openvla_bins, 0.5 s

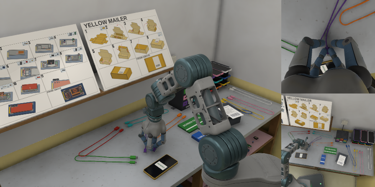R 56 240 1293, -4 83 56, 94 22 -27, 18, tips 0 -25 158, 25 0 157, 0 12 156, -18 0 159. Base. Camera 854, -1 -88 -47

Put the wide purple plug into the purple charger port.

134 122 115 128 65 95 21 128 128 128 128 128 128 128 128 128 128 128 128 128 128 128
